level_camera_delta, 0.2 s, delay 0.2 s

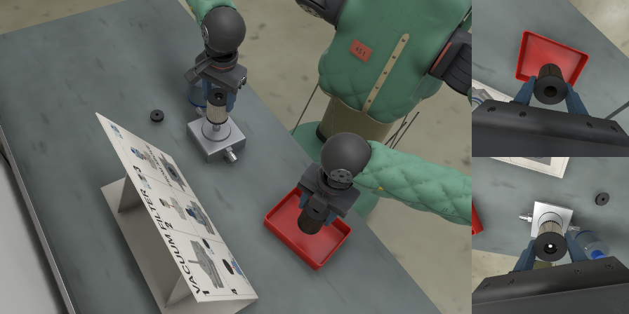R 22 734 667, 0 100 0, -85 0 53, 54. L 242 777 400, 0 100 0, 80 0 -60, 54. Camera 897, 7 82 56, 100 -9 0

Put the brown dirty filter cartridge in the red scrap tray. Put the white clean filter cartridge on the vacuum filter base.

R500546501500500500490 L500499500500500500491
